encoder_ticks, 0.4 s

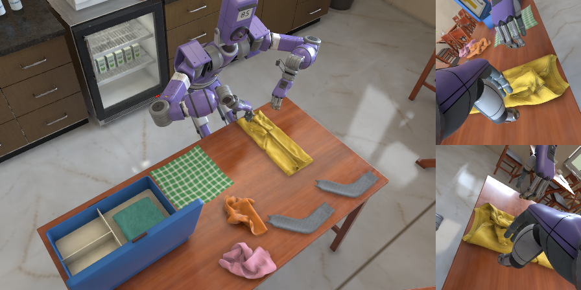R joints 107 65 -61 137 95 -67 -5, 381 -109 104, 1 0 -100, 27 96 0, 34, tips 15 23 125, 21 71 125, 4 71 126, -13 72 122. L joints 109 58 -61 132 90 -69 2, 415 89 115, 1 0 -100, -35 94 -1, 34, tips 15 -22 125, 21 -71 125, 4 -71 125, -13 -72 122. Torso joints 262. Base. Camera 1343 -1045 1486, -49 41 -77, 61 79 3
3262,2793,1356,3610,3130,1289,1996,34,15,23,125,21,71,125,4,71,126,-13,72,122,3289,2713,1351,3550,3077,1264,2073,34,15,-22,125,21,-71,125,4,-71,125,-13,-72,122,262,0,0,2048

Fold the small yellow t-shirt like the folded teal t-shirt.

3224,2785,1342,3650,3130,1304,1930,33,15,23,125,21,72,125,4,71,126,-13,71,122,3233,2720,1340,3618,3102,1286,1963,34,15,-22,125,21,-71,125,4,-71,125,-13,-72,122,262,0,0,2048
